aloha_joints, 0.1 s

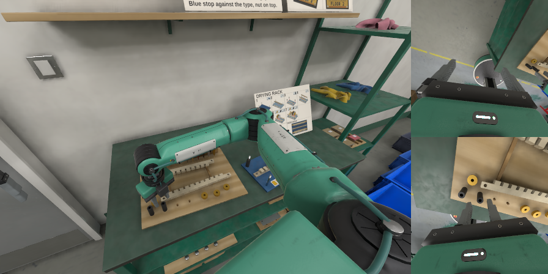R joints 80 31 -92 115 -101 87 68, 479 -73 86, 0 0 -100, 27 -96 0, 36. L joints 99 55 -87 107 98 -98 53, 553 289 263, 0 0 -100, 0 -100 0, 110. Torso joints 620. Base. Head -32 38. Camera 129 -44 623, 67 -41 -62, -53 -85 0
[1.723, 0.965, -1.517, 1.873, 1.707, -1.713, 0.921, 1.00, 1.400, 0.540, -1.608, 2.002, -1.760, 1.522, 1.194, 0.33, 0.620, 0.000, 0.000, 0.000, -0.555, 0.667]

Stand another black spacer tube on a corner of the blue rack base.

[1.723, 0.965, -1.517, 1.873, 1.707, -1.713, 0.921, 1.00, 1.398, 0.545, -1.609, 2.006, -1.762, 1.521, 1.193, 0.33, 0.620, 0.000, 0.000, 0.000, -0.554, 0.667]
